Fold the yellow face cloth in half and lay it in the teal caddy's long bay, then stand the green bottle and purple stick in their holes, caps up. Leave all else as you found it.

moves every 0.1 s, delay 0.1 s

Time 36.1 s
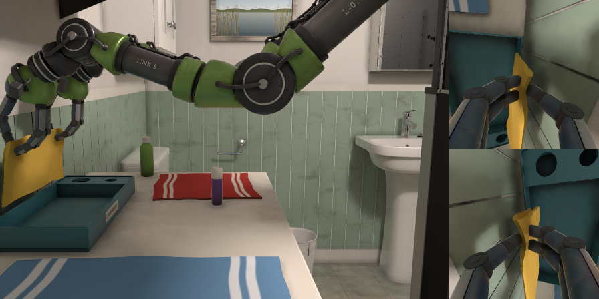C510 R401531497468595501595532499004t500490646i512512646m488511647e519500515 L401530449468595500405468501003t500509646i512489647m488488646e519501433

hold
Lm500501500
Lt500497499i500503499m500503500
Lt500495498i500504498m500504499
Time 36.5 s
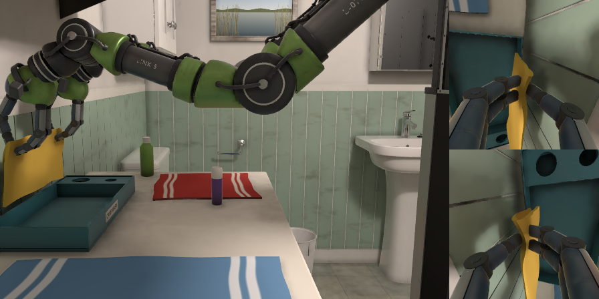C510 R401531497468595501595532499004t500490646i512511646m488511647e519500515 L401530449468595500405468501004t500509645i512489647m488487647e519501433

hold
Rt500502499 Lt500496498i500504499
hold
Lm500502499
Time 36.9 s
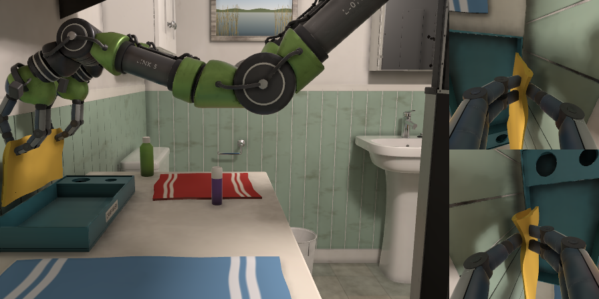C510 R401531497468595501595532499004t500490646i512511646m488511647e519500515 L401530449468595500405468501003t500509645i512489647m488488646e519501433

hold
Rt500503499
Lm500503499
hold
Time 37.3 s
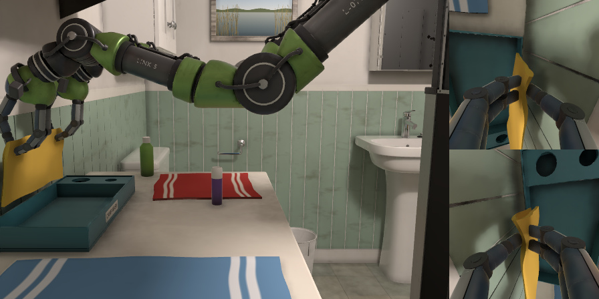C510 R401531497468595501595532499004t500490646i512511646m488511647e519500515 L401530449468595500405468501003t500509645i512489647m488488646e519501433

Lt500495498
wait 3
Rt500502499
hold
hold
R500512500500500501500 L500512500
R498526500t500503499 L499526500500499501500
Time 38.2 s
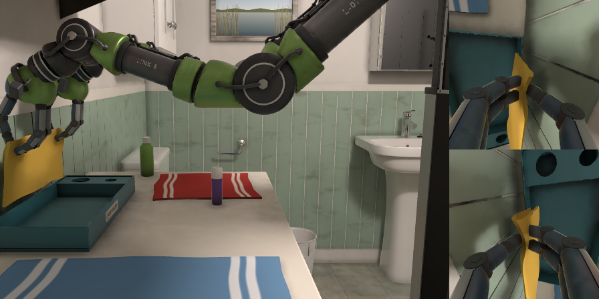C510 R401531497468595501595532499004t500490646i512511646m488511647e519500515 L401530449468595500405468501003t500509645i512489647m488488646e519501433

R498542500 L499542499
R500549499500499500500 L502550499
R510550500500499498500 L512551499500499498500
R522547500499499495500 L522548500500499495500
